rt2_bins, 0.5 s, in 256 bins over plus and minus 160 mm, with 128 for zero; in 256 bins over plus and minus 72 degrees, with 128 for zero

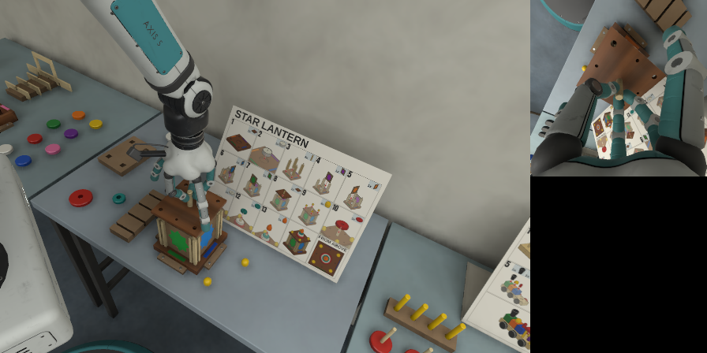R 436 102 192, 0 0 -100, 99 16 0, 7, tips 0 -11 146, 89 -29 145, 7 10 146, -6 9 147, -89 -29 145. Base. Camera 214 -346 755, 50 51 -70, 80 -59 13

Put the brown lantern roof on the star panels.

0 128 127 119 128 128 127 255 128 128 128 128 128 128 128 128 128 128 128 128 128 128 128 128 128 128
